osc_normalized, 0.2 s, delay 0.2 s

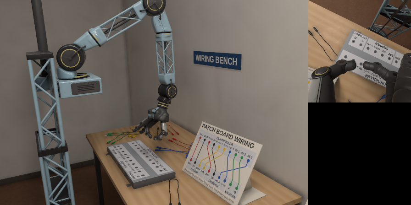R 413 -168 205, -43 -10 -90, -36 93 7, 16, tips 0 -21 158, 30 122 159, 0 18 160, -30 122 159. Base. Camera -149 -1488 765, 39 89 -24, 91 -41 -5

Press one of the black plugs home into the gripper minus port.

[-0.030, -0.338, -0.066, -0.034, 0.087, 0.190, 0.79, 0.000, 0.000, 0.000, 0.000, 0.000, 0.000, 0.000, 0.000, 0.000, 0.000, 0.000, 0.000, 0.000, 0.000, 0.000]
